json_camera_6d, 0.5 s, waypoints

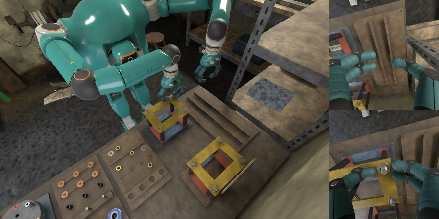R 33 -57 766, 5 60 80, 88 -40 25, 29, tips 0 -24 129, 12 22 131, -12 23 131. L 201 -146 759, 5 61 79, 92 -34 20, 27, tips 0 23 129, 12 -22 130, -12 -22 130. Base. Camera 705, -5 -60 -80
{"right": {"position": [0.033, -0.057, 0.766], "rotation": [-0.465, -0.693, 0.551, 0.884, -0.398, 0.246], "gripper": 0.029, "thumb": [0.000, -0.024, 0.129], "index": [0.012, 0.022, 0.131], "middle": [-0.012, 0.023, 0.131]}, "left": {"position": [0.201, -0.146, 0.759], "rotation": [-0.393, -0.717, 0.576, 0.918, -0.339, 0.204], "gripper": 0.027, "thumb": [0.000, 0.023, 0.129], "index": [0.012, -0.022, 0.130], "middle": [-0.012, -0.022, 0.130]}, "base": [0.000, 0.000, 0.000]}

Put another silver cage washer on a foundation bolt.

{"right": {"position": [-0.009, -0.050, 0.722], "rotation": [-0.735, -0.518, 0.437, 0.676, -0.609, 0.415], "gripper": 0.030, "thumb": [0.000, -0.024, 0.129], "index": [0.012, 0.022, 0.131], "middle": [-0.012, 0.023, 0.131]}, "left": {"position": [0.201, -0.146, 0.759], "rotation": [-0.390, -0.719, 0.576, 0.919, -0.339, 0.200], "gripper": 0.028, "thumb": [0.000, 0.023, 0.130], "index": [0.012, -0.021, 0.130], "middle": [-0.012, -0.022, 0.131]}, "base": [0.000, 0.000, 0.000]}
